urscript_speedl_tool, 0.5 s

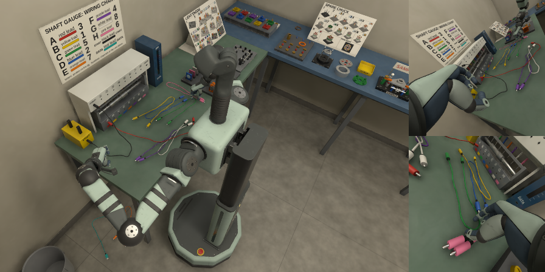R 45 1226 1269, 1 98 -18, -100 0 -3, 14, tips 13 21 105, 12 58 106, 5 37 62, -8 34 55. L -328 1005 642, 18 91 37, 21 33 -92, 14, tips 14 -21 90, 14 -58 92, 5 -37 62, -8 -34 56. Base. Camera 2106, 7 79 62, 100 -8 0

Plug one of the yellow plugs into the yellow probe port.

speedl(in_tool([0.014, -0.007, -0.057, 0.00, 0.00, 0.00]), a=5) # right
rq_move(210) # right
set_thumb([0.000, 0.000, 0.000]) # right
set_index([0.000, 0.000, 0.000]) # right
set_middle([0.000, 0.000, 0.000]) # right
set_ring([0.000, 0.000, 0.000]) # right
speedl(in_tool([0.000, 0.000, 0.000, 0.00, 0.00, 0.00]), a=5) # left
rq_move(213) # left
set_thumb([0.000, 0.000, 0.000]) # left
set_index([0.000, 0.000, 0.000]) # left
set_middle([0.000, 0.000, 0.000]) # left
set_ring([0.000, 0.000, 0.000]) # left
set_base([0.000, 0.000, 0.000])
